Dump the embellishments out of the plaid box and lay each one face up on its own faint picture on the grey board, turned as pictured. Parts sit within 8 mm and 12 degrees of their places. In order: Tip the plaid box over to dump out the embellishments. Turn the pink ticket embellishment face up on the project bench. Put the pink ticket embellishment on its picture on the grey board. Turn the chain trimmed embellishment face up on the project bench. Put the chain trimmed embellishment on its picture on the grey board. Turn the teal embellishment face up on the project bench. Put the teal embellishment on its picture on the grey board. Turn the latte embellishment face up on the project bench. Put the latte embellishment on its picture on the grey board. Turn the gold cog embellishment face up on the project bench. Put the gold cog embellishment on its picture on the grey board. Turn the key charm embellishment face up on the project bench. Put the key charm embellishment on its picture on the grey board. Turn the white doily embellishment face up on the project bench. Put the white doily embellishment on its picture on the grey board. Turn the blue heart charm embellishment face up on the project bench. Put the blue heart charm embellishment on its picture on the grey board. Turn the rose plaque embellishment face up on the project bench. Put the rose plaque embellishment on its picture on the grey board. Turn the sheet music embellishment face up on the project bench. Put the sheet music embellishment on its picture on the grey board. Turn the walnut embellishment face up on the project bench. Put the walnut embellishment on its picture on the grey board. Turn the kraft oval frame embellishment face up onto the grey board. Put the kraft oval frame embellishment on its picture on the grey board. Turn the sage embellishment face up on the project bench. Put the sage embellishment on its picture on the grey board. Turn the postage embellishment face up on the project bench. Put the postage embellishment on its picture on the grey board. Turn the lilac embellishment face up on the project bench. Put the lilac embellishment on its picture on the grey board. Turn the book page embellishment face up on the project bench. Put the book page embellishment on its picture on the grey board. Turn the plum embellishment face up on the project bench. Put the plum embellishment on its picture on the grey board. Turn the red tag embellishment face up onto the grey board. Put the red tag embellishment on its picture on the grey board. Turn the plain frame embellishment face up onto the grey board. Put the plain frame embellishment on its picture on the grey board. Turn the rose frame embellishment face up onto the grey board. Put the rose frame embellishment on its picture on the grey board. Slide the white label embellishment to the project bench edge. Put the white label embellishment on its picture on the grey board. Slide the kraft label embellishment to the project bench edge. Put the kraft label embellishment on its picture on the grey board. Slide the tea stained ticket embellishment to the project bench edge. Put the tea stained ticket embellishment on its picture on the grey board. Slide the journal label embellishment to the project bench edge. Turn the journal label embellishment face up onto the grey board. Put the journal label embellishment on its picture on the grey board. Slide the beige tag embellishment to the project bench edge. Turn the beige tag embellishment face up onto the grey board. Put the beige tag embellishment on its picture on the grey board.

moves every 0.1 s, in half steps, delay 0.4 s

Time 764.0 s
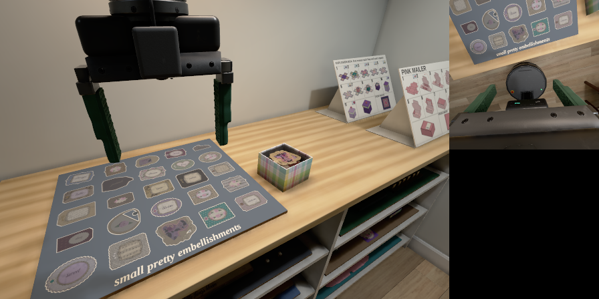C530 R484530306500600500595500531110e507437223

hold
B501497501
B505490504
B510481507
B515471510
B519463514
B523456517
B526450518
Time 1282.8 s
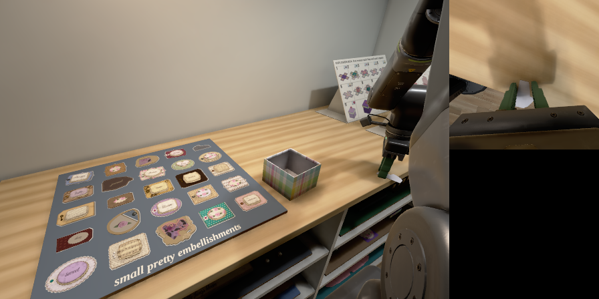C530 R620600389500600500556500583028e582470343

R528496472535548530500
R523496477528538521500
R517496485520526513500
R506498492510512506500
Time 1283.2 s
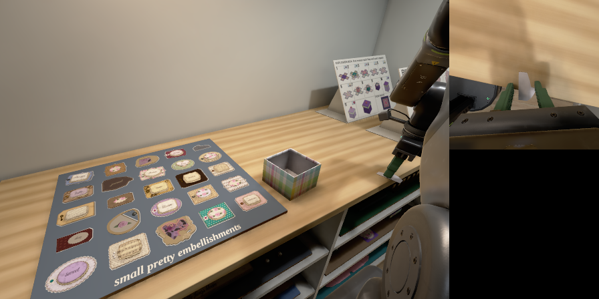C530 R624597384485597518576499565040e590466335

hold
R498498501500500500500
hold
R498500499
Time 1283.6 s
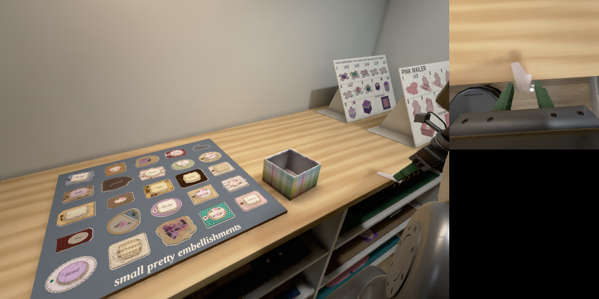C530 R628596381480591537588500548040e596465329

R497510497500504500500
R497518495500508500500
R497520495500508500500
R497518497
R498512499
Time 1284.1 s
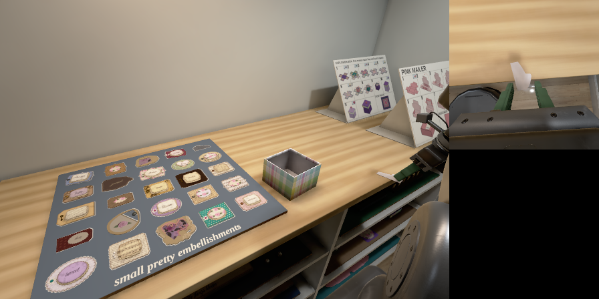C530 R628596381480591537588500548040e597465329

R498508499
hold
hold
hold
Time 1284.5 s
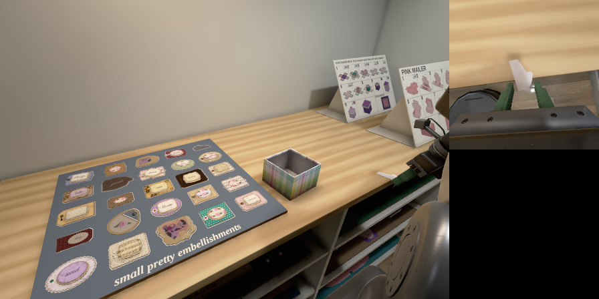C530 R628601380482591538590500544040e598467330

R500498500500502500497
hold
hold
hold
R498500499500498500497
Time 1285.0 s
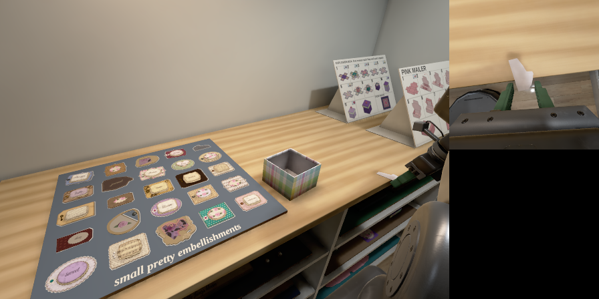C530 R627602380482591538590500544040e598468331

hold
R499498498500500500497
R499498498
R498498499500500500497
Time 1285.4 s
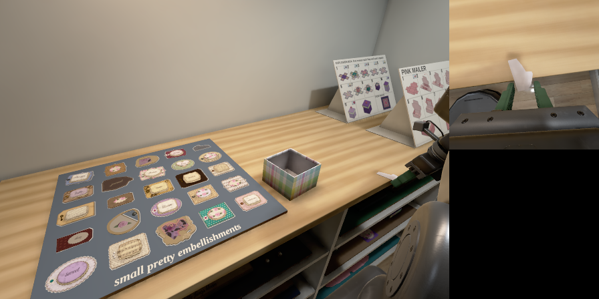C530 R628602381482591538590500543037e598468331

hold
hold
hold
R500486500
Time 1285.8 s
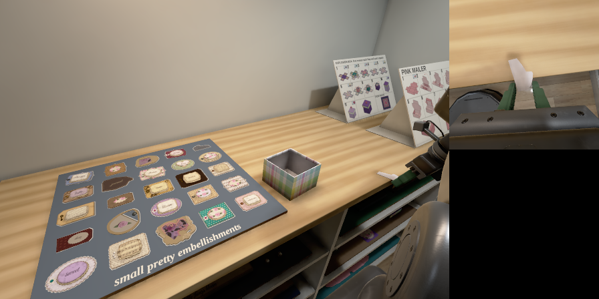C530 R628602380482591538590500543030e598468331

R497474503
R485474523
R474480542
R474488544
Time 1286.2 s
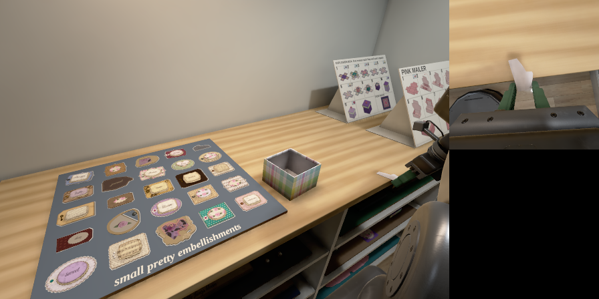C530 R627601380481591538590500544030e598468331

R480490534
R488494518
hold
hold
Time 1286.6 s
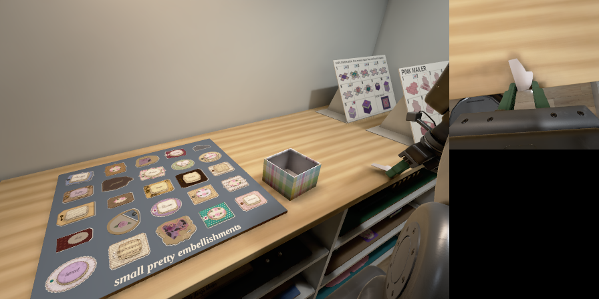C530 R624596387481591538590500544030e594465331

R488496507497494497500
R472492518490486492500
R455490526485478490500
R446488531482474486500
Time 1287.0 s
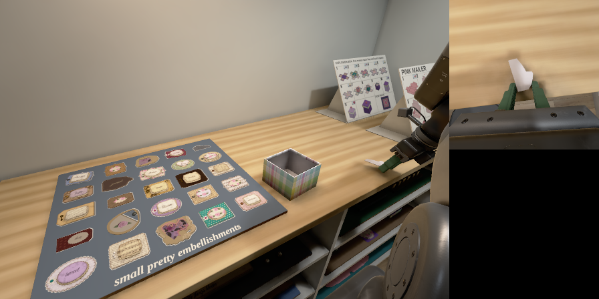C530 R622596390482591538590500544030e592465333

R443486534481472484500
R443486534481472482500
R443486534483470482500
R442486532485472481500
